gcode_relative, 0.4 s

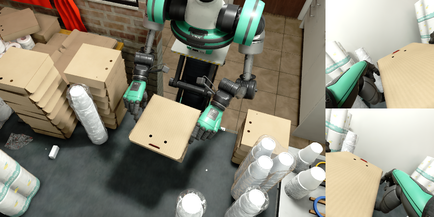R 551 -82 335, 39 22 -90, 92 -2 39, 33, tips 15 14 124, 15 80 125, 6 44 74, -10 40 66, -21 39 59. L 558 144 334, 37 -26 -89, -92 3 -39, 34, tips 15 -13 124, 15 -80 126, 6 -44 74, -10 -40 66, -22 -39 60. Base. Camera 1011 218 1192, -51 -22 -83, -38 93 -2

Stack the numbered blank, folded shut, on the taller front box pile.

T1 G91 G1 X-0.6 Y0.2 Z3.5 A0.2 B-0.2 C-0.1 S32.8
T2 G91 G1 X-1.1 Y0.0 Z3.0 A0.0 B0.0 C0.0 S31.6
